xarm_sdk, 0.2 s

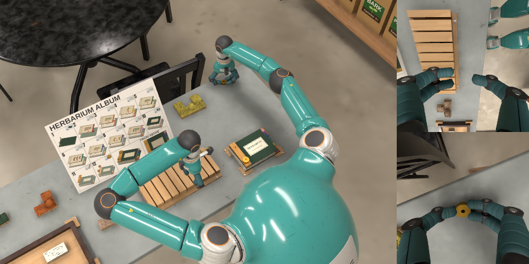R 653 -396 1, -2 1 -100, -51 -86 0, 16, tips 0 -18 129, 12 15 130, -12 15 131. L 346 74 154, -1 0 -100, -97 26 1, 30, tips 0 24 130, 12 -23 130, -12 -23 131. Base. Camera -264 577 1620, 42 -37 -83, -69 -72 -3
right.set_servo_cartesian([652.5, -396.3, 1.2, 179.8, 0.9, -30.4])
right.set_gripper_position(111)
right.move_thumb(0.0, -18.5, 129.2)
right.move_index(11.5, 15.0, 130.4)
right.move_middle(-11.5, 15.2, 130.6)
left.set_servo_cartesian([345.9, 73.7, 154.2, 179.6, -0.4, -105.1])
left.set_gripper_position(199)
left.move_thumb(0.0, 23.9, 129.8)
left.move_index(11.5, -22.6, 130.1)
left.move_middle(-11.5, -22.8, 130.7)
base.move(0.0, 0.0, 0.0)

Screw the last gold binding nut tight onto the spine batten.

right.set_servo_cartesian([652.5, -396.3, 14.2, 179.8, 0.9, -30.3])
right.set_gripper_position(10)
right.move_thumb(0.0, -13.7, 127.1)
right.move_index(11.5, 11.4, 128.5)
right.move_middle(-11.5, 10.1, 128.5)
left.set_gripper_position(202)
left.move_index(11.5, -22.7, 130.0)
left.move_middle(-11.5, -22.9, 130.6)
